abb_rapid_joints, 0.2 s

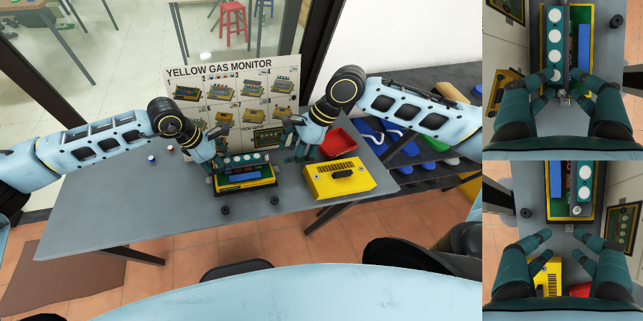R joints 70 72 -72 120 96 -79 47, 406 -215 118, 0 31 -95, 100 0 0, 30, tips 19 -23 131, 19 23 131, -19 23 131, -19 -23 131. L joints 76 34 -86 105 -93 64 -111, 432 -16 87, 0 -45 -89, -100 0 0, 23, tips 19 19 131, 19 -20 131, -19 -20 131, -19 20 131. Torso joints 682. Base. Head -11 56. Camera 123 -15 550, 55 -11 -83, -19 -98 0
T_ROB_R: MoveAbsJ [70.1,71.7,-72.1,120.4,96.5,-79.1,46.6], vmax, fine, tool0;
T_ROB_R: g_MoveTo 29.8;
T_ROB_R: Set_thumb [18.7,-23.1,131.1];
T_ROB_R: Set_index [18.6,22.9,130.6];
T_ROB_R: Set_middle [-18.6,23.1,130.7];
T_ROB_R: Set_ring [-18.6,-23.2,130.7];
T_ROB_L: MoveAbsJ [76.2,33.6,-86.1,105.4,-93.0,64.0,-110.8], vmax, fine, tool0;
T_ROB_L: g_MoveTo 22.8;
T_ROB_L: Set_thumb [18.7,19.3,131.3];
T_ROB_L: Set_index [18.6,-19.7,131.3];
T_ROB_L: Set_middle [-18.6,-19.7,131.0];
T_ROB_L: Set_ring [-18.6,19.9,131.1];
Set_torso [682.0];
Set_base [0.0,0.0,0.0];
Set_head [-10.9,56.0];

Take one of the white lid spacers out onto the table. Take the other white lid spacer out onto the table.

T_ROB_R: MoveAbsJ [69.8,63.5,-71.9,116.2,97.8,-74.5,49.3], vmax, fine, tool0;
T_ROB_R: g_MoveTo 29.5;
T_ROB_R: Set_thumb [18.7,-22.9,131.1];
T_ROB_R: Set_index [18.6,22.6,130.5];
T_ROB_R: Set_middle [-18.6,23.0,130.8];
T_ROB_R: Set_ring [-18.6,-22.8,130.7];
T_ROB_L: MoveAbsJ [76.2,33.6,-86.1,105.5,-92.9,64.0,-110.8], vmax, fine, tool0;
T_ROB_L: g_MoveTo 22.6;
T_ROB_L: Set_index [18.6,-19.8,131.2];
T_ROB_L: Set_middle [-18.6,-19.8,131.0];
T_ROB_L: Set_ring [-18.6,20.0,131.1];
Set_base [0.1,-0.1,0.0];
